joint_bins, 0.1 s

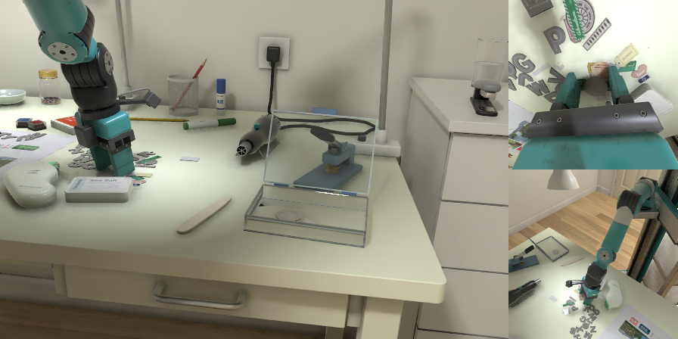R joints -55 73 67 9 31 38, 604 371 756, 20 5 -98, 21 -98 0, 48. Torso joints 685. Camera 281 -455 1076, 58 74 -35, 79 -61 3

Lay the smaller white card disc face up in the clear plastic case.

128 128 128 128 128 128 130 128
